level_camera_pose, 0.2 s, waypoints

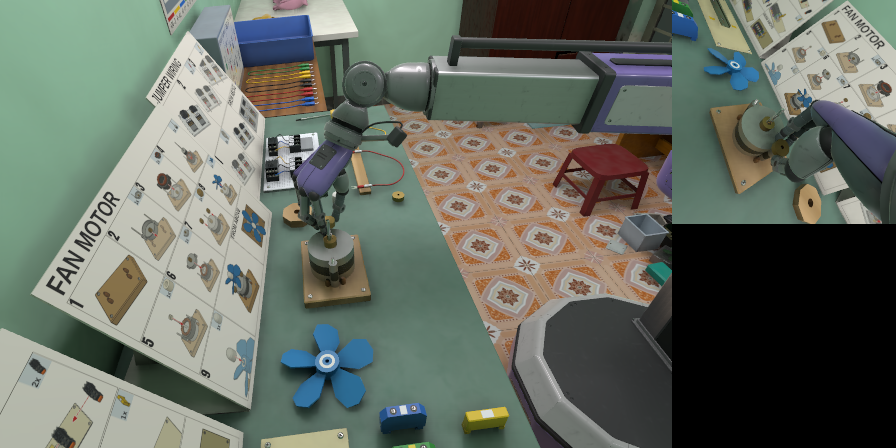R -45 453 538, 1 100 0, -75 1 -66, 19, tips 13 30 123, 24 65 123, 6 64 123, -8 32 78, -18 32 70. Base. Camera 538, -4 65 76, 100 7 0
R489613385501600500425501434019t500500500i500500500m500500500r500500500l500500500 B500500500

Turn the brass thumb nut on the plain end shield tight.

R489613384500600500402500478003t504517494i499491498m500494497r500499496l501499497
